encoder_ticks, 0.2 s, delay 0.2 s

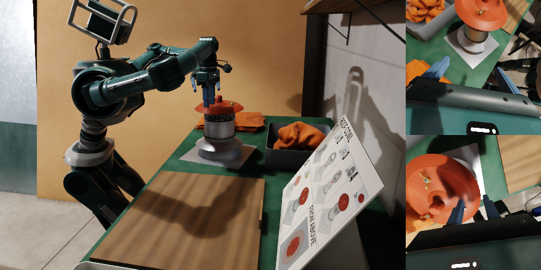R joints 108 36 -87 101 -73 101 94, 432 -134 1057, 0 0 -100, -46 -89 0, 43. L joints 129 63 -124 109 -38 55 -54, 441 173 1056, 11 -71 -69, -99 -15 1, 104. Torso joints 347. Base. Camera 361 -1238 1311, 4 94 -33, 100 -5 -3
3276,2462,1062,3199,1218,3194,3123,43,3518,2767,640,3284,1619,2673,1436,104,347,0,0,2048

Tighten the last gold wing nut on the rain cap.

3288,2468,1066,3274,1245,3183,3194,43,3518,2768,639,3284,1618,2672,1436,104,347,0,0,2048
